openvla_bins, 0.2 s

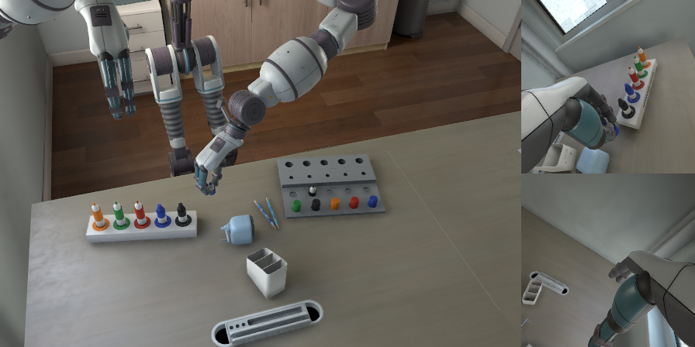R -271 -170 971, -1 71 70, 25 68 -69, 119, tips 21 -14 152, 30 130 154, 6 130 155. L -143 29 1429, -6 74 67, 66 -48 58, 8, tips 21 -45 153, 34 -72 154, 9 -76 155. Camera 1932, 1 -71 -70

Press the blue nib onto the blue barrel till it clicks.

128 128 128 128 128 128 255 128 128 128 128 128 128 128 128 128 92 133 118 128 127 127 0 128 126 127 128 129 127 128 128 128
